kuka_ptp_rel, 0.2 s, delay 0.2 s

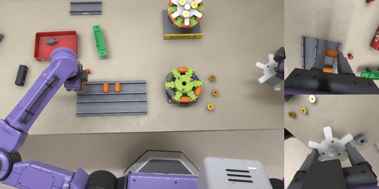R joints 125 62 74 100 -27 -126 17, 483 -308 167, 0 0 -100, 91 -42 0, 82. L joints 123 81 64 114 -45 -116 -16, 436 381 61, 0 0 -100, 100 8 0, 35. Torso joints 579. Base. Camera 142 132 963, 29 1 -96, 5 -100 0

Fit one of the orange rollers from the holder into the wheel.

R: PTP_REL {A1 -0.07, A2 0.04, A3 0.01, A4 0.13, A5 -0.13, A6 0.12, A7 0.00}
R: GRIP(74.5)
L: PTP_REL {A1 -1.76, A2 -5.65, A3 3.65, A4 0.08, A5 2.99, A6 0.57, A7 8.21}
L: GRIP(26.8)
SET_torso({t1 0.9})
